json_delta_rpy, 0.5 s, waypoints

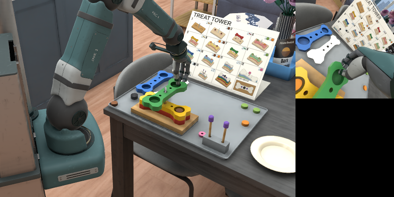R 529 247 125, -11 -14 -98, 83 53 -17, 8, tips 15 35 124, 24 58 125, 7 58 125. Base. Camera -29 -864 834, 30 79 -54, 94 -35 2

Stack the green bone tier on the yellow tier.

{"arm": {"position": {"x": 0.0, "y": 0.1, "z": -31.8}, "rotation": {"roll": -0.7, "pitch": 1.3, "yaw": 0.0}, "grip": 0.00, "thumb": {"thumb_x": 1.8, "thumb_y": 19.5, "thumb_z": -8.0}, "index": {"index_x": -1.8, "index_y": -10.4, "index_z": -3.8}, "middle": {"middle_x": -1.1, "middle_y": -7.6, "middle_z": -4.5}}, "base": {"forward": 0.4, "left": 0.0, "turn_left": 0.0}}
